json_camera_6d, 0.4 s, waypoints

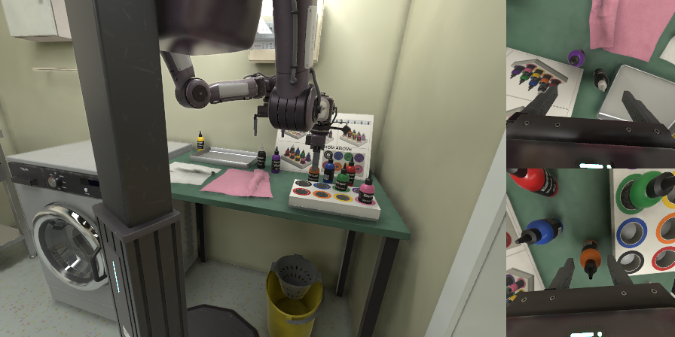R 233 -11 852, -4 95 32, -31 29 -90, 56. L 71 -155 1017, -3 95 32, -100 -6 7, 110. Base. Camera 343, 4 -95 -32
{"right": {"position": [0.233, -0.011, 0.852], "rotation": [0.949, 0.136, -0.286, -0.314, 0.295, -0.902], "gripper": 0.056}, "left": {"position": [0.071, -0.155, 1.017], "rotation": [-0.087, 0.317, -0.945, -0.996, -0.060, 0.071], "gripper": 0.110}, "base": [0.000, 0.000, 0.000]}

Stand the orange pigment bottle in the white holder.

{"right": {"position": [0.231, 0.010, 0.860], "rotation": [0.949, 0.136, -0.285, -0.314, 0.297, -0.902], "gripper": 0.056}, "left": {"position": [0.071, -0.155, 1.017], "rotation": [-0.085, 0.318, -0.944, -0.996, -0.060, 0.070], "gripper": 0.110}, "base": [0.000, 0.000, -0.001]}
